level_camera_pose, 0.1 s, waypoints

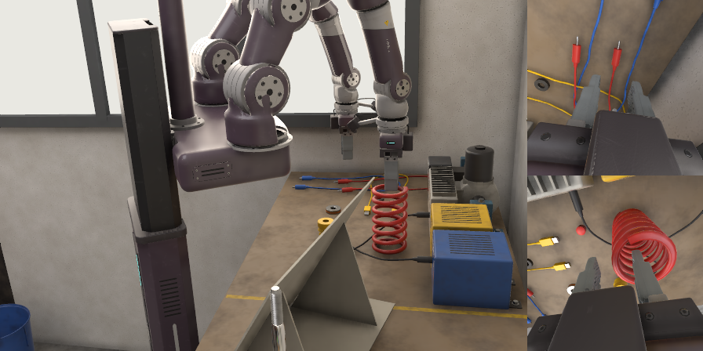R 260 516 1297, 0 100 0, -24 0 -97, 44. L 207 572 1688, -1 100 0, 4 0 100, 38. Base. Camera 1450, -2 35 94, 100 7 0
R565629574500600500476500403044 L552643672499600500504500600038 B500500500

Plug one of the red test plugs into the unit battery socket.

R565636574501600500477500403044 L552643672499600500505500600038
